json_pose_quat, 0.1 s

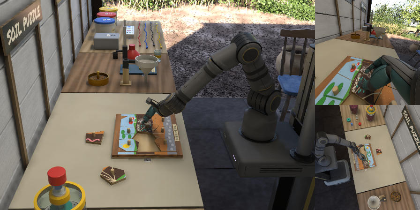R 518 -70 909, 61 -9 -79, -16 -99 0, 15, tips 13 20 105, 12 59 105, 5 36 62. Base. Camera 556 1181 1630, -6 -88 -46, -100 5 3
{"arm": {"position": [0.518, -0.070, 0.909], "rotation": [0.024, 0.942, -0.074, 0.326], "gripper": 0.015, "thumb": [0.013, 0.020, 0.105], "index": [0.012, 0.059, 0.105], "middle": [0.005, 0.036, 0.062]}, "base": [0.000, 0.000, 0.000]}

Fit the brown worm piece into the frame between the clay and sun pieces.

{"arm": {"position": [0.580, -0.068, 0.924], "rotation": [-0.015, 0.959, 0.039, 0.281], "middle": [0.005, 0.036, 0.063]}}
